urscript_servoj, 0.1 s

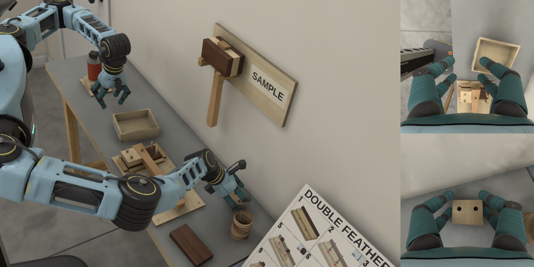R joints 75 23 -100 68 -140 47 -19, 684 -126 30, 67 0 -74, 0 -100 0, 41, tips 19 -30 130, 19 27 130, -19 35 131, -19 -34 131. L joints 87 65 -86 132 -91 103 84, 342 248 161, -8 19 -98, 96 29 -2, 42, tips 19 29 131, 19 -29 131, -19 -29 131, -19 29 131. Torso joints 739. Base. Camera 225 -864 954, 29 72 -63, 95 -29 11
servoj([1.3012, 0.4069, -1.7436, 1.1955, -2.4483, 0.8274, -0.3367]) # right
rq_move(160) # right
set_thumb([0.019, -0.030, 0.130]) # right
set_index([0.019, 0.027, 0.130]) # right
set_middle([-0.019, 0.035, 0.131]) # right
set_ring([-0.019, -0.034, 0.131]) # right
servoj([1.5098, 1.1402, -1.5036, 2.3074, -1.5887, 1.8060, 1.4621]) # left
rq_move(160) # left
set_thumb([0.019, 0.029, 0.131]) # left
set_index([0.019, -0.029, 0.131]) # left
set_middle([-0.019, -0.029, 0.131]) # left
set_ring([-0.019, 0.029, 0.131]) # left
set_torso([0.739])
set_base([0.000, 0.000, 0.0000])

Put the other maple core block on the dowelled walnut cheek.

servoj([1.3051, 0.4115, -1.7427, 1.2065, -2.4479, 0.8339, -0.3350]) # right
rq_move(195) # right
set_thumb([0.019, -0.032, 0.131]) # right
set_index([0.019, 0.032, 0.131]) # right
set_middle([-0.019, 0.032, 0.131]) # right
set_ring([-0.019, -0.032, 0.131]) # right
set_base([0.000, 0.000, -0.0001])
